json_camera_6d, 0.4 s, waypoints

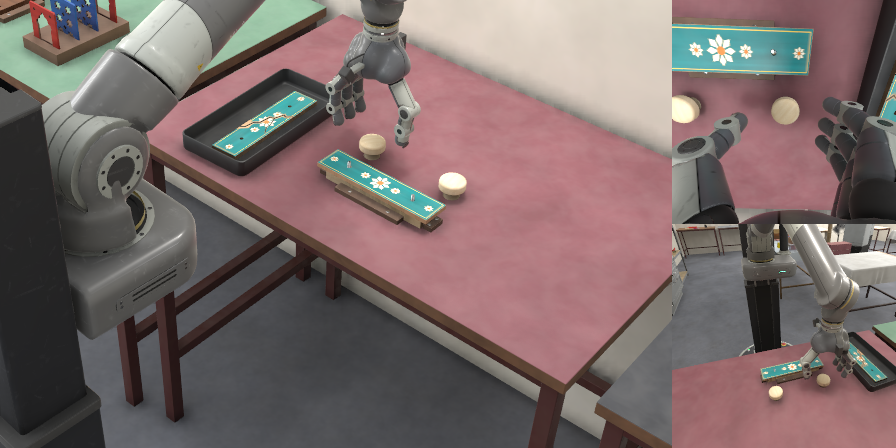R 69 -184 1995, -3 78 63, -75 -44 50, 98, tips 0 -63 176, 30 59 178, 0 58 178, -30 59 178. Base. Camera 1988, 3 -78 -63
{"arm": {"position": [0.069, -0.184, 1.995], "rotation": [-0.666, 0.451, -0.594, -0.745, -0.437, 0.503], "gripper": 0.098, "thumb": [0.000, -0.063, 0.176], "index": [0.030, 0.059, 0.178], "middle": [0.000, 0.058, 0.178], "ring": [-0.030, 0.059, 0.178]}, "base": [0.000, 0.000, 0.000]}

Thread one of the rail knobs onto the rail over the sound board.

{"arm": {"position": [0.069, -0.185, 1.997], "rotation": [-0.653, 0.463, -0.600, -0.757, -0.425, 0.496], "gripper": 0.098, "thumb": [0.000, -0.062, 0.176], "index": [0.030, 0.060, 0.178], "middle": [0.000, 0.059, 0.178], "ring": [-0.030, 0.059, 0.178]}, "base": [0.000, 0.000, 0.000]}
